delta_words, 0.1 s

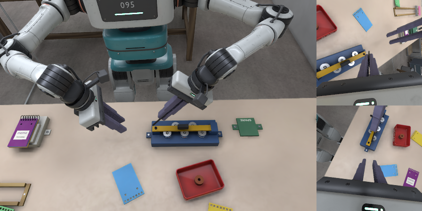R -152 572 344, 38 92 10, 25 0 -97, 26. L -14 574 378, -58 81 -3, -81 -57 15, 5. Base. Camera 730, -4 81 59, 100 5 0

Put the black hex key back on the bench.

R right 49 up 11 away 2 tipnear 1 tipleft 4 L right 10 up 3 near 4 tipaway 3 ccw 10 tipleft 11 close 4 B500500500
